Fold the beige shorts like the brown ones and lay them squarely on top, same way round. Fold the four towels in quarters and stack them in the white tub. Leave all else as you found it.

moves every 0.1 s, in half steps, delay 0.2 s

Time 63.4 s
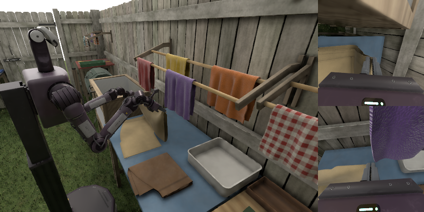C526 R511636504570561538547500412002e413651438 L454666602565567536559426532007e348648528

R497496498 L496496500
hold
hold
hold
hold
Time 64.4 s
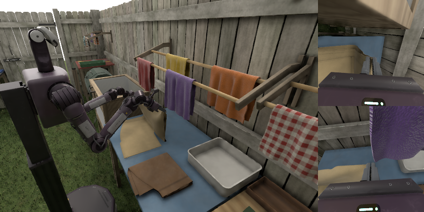C526 R511636504570561538547500412002e413651438 L454666602565567536559426532007e347648528

hold
hold
hold
hold
hold
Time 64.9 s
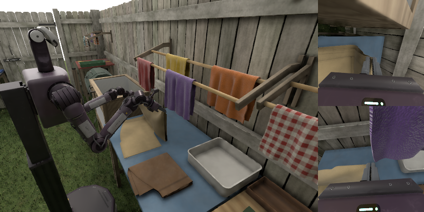C526 R511636504570561538547500412002e413651438 L454666602565567536559426532007e348648528

hold
R490502494 L494500499
R479506488 L490502497501500498500
R476508486 L489504496502500497500
R476508486 L487504495
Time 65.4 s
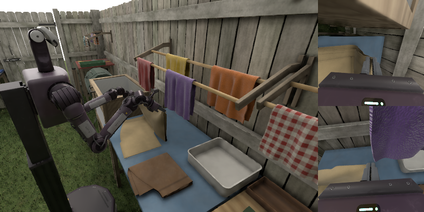C526 R510637503569561538547500412002e412652437 L454666602565567536559426532007e347649528

R475510487 L489504496501500498500
R473512486 L490504497502500497500e487504502
R474512485 L489506496
R472514484 L487508495
R470516484 L488506493
